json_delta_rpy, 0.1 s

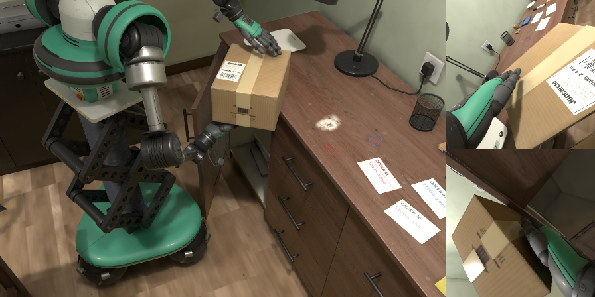R 316 -300 842, 43 -2 90, 90 -5 -43, 28, tips 56 103 74, 26 142 99, 5 152 104, -18 145 97, -40 123 85. L 477 -225 933, -2 2 -100, -41 91 3, 30, tips 56 -104 74, 27 -144 97, 5 -154 101, -18 -145 98, -40 -123 85. Camera -499 -1064 1764, 49 50 -71, 69 -72 -3

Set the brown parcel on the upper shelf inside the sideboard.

{"right": {"position": {"x": 12.1, "y": -5.0, "z": 0.5}, "rotation": {"roll": -0.2, "pitch": -0.2, "yaw": 2.6}, "grip": 0.31}, "left": {"grip": 0.16, "middle": {"middle_x": 0.0, "middle_y": -1.2, "middle_z": 0.0}}}
